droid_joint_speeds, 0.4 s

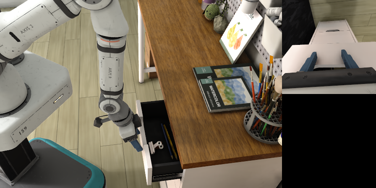R joints -28 51 134 0 -26 -11, 429 200 55, 31 17 -93, -63 78 -7, 66. Torso joints 458. Camera 754 -302 905, -37 59 -72, 85 52 -1

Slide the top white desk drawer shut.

[-0.03, 0.25, -0.08, -0.05, -0.83, 0.12, 0.40, 0.000]
